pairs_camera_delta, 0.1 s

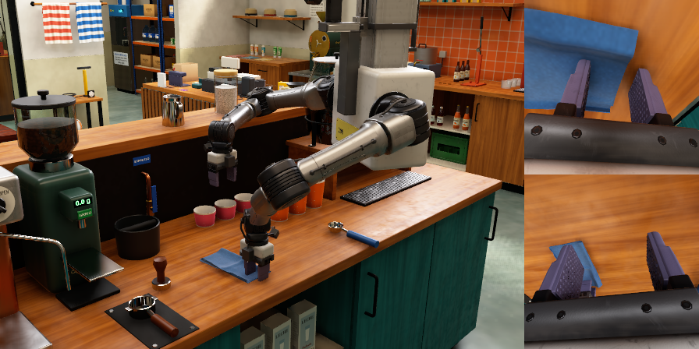R -137 18 1914, 0 95 31, 70 -22 68, 70. L -16 299 1662, 0 95 31, 72 22 -66, 44. Base. Camera 815, 1 -95 -31

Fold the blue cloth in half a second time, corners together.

R: position x=+0 y=-2 z=+0 rotation rx=-0.1 ry=+0.2 rz=+0.0 | L: position x=+18 y=+7 z=-19 rotation rx=+0.0 ry=+0.5 rz=+0.2 | base forward=+0 left=+0 turn_left=+0.0
